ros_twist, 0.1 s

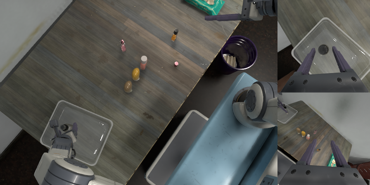R 561 -313 1178, 73 17 -67, 48 -82 32, 50. L 771 242 795, 37 -20 -91, -47 -88 0, 60. Camera 511 107 1804, 11 -16 -98, -81 -59 0

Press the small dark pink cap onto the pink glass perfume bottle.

right_twist: {linear: {x: 0.096, y: -0.005, z: -0.187}, angular: {x: 0.27, y: 0.31, z: -0.27}}
right_gripper: {position: 0.039}
left_twist: {linear: {x: -0.044, y: 0.034, z: 0.203}, angular: {x: 0.00, y: 0.00, z: 0.27}}
left_gripper: {position: 0.060}
